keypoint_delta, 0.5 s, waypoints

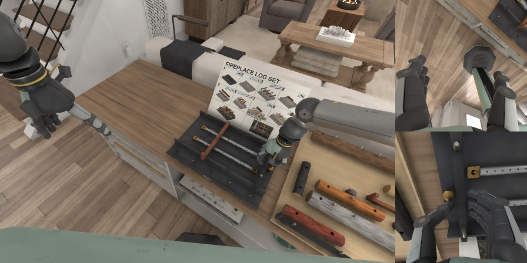R 313 680 352, -6 100 -1, -83 -4 55, 25, tips 0 -22 144, 23 21 147, 0 21 147, -23 20 147. L -315 350 274, 0 100 0, 100 0 -8, 126, tips 0 76 145, 23 -74 147, 0 -74 147, -23 -74 147. Base. Camera 732, 0 80 60, 100 0 0

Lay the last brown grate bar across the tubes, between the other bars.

R512474494502500495498500504t500499501i500501500m500501500r500501500 L500500500 B500500500
